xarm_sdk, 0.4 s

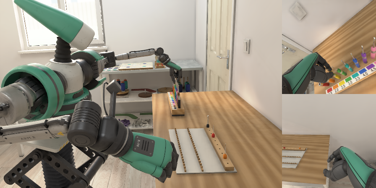R 512 -387 210, 1 60 -80, 100 -3 -1, 13, tips 15 27 124, 15 67 126, 6 44 74, -10 41 66, -21 39 60. L 433 691 139, 0 0 -100, -98 -21 0, 0, tips 15 -38 125, 16 -56 126, 6 -44 75, -10 -40 64, -21 -39 59. Base. Camera 603 -880 522, -24 93 -28, 97 24 -5
right.set_servo_cartesian([512.4, -387.5, 210.4, -179.6, -37.0, 87.9])
right.set_gripper_position(118)
right.move_thumb(15.3, 26.9, 124.3)
right.move_index(15.4, 66.7, 125.6)
right.move_middle(6.5, 43.8, 74.0)
right.move_ring(-9.7, 40.5, 65.7)
right.move_little(-21.3, 39.1, 59.5)
left.set_servo_cartesian([433.1, 691.5, 139.2, 179.8, -0.2, -77.9])
left.set_gripper_position(0)
left.move_thumb(14.7, -38.3, 124.6)
left.move_index(16.0, -56.2, 125.9)
left.move_middle(6.2, -43.6, 75.2)
left.move_ring(-9.5, -39.9, 64.1)
left.move_little(-21.1, -38.8, 58.6)
base.move(0.0, 0.0, 0.0)

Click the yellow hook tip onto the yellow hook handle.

right.set_servo_cartesian([512.4, -387.6, 210.3, -179.6, -37.0, 87.9])
right.set_gripper_position(119)
right.move_thumb(15.2, 27.0, 124.3)
right.move_index(14.8, 66.2, 125.3)
right.move_middle(6.4, 43.7, 74.0)
right.move_ring(-9.8, 40.6, 65.6)
right.move_little(-21.1, 39.1, 59.6)
left.set_servo_cartesian([432.9, 691.9, 141.4, 179.9, -0.2, -77.9])
left.set_gripper_position(4)
left.move_thumb(14.8, -37.9, 124.7)
left.move_index(16.0, -56.1, 125.9)
left.move_middle(6.3, -43.3, 74.7)
left.move_ring(-9.5, -39.8, 66.4)
left.move_little(-21.0, -38.9, 59.5)
base.move(-0.1, 0.0, 0.0)
